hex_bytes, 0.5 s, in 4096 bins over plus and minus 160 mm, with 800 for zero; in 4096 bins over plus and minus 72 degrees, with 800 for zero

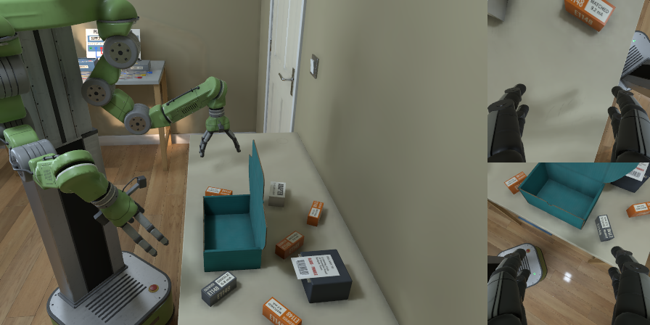R -237 613 701, 40 87 29, 59 0 -81, 126, tips 18 -74 147, 18 74 147, -18 74 147, -18 -74 147. L -83 687 1273, 6 100 -4, -97 5 -22, 126, tips 18 74 147, 18 -74 147, -18 -74 147, -18 74 147. Base. Camera 1604, 1 50 86, 100 -2 0

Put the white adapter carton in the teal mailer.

7FC8027FF8008008000008008008008008008008008008008008008008008008008008008000008008008008008008008008008008008008007C6B48780
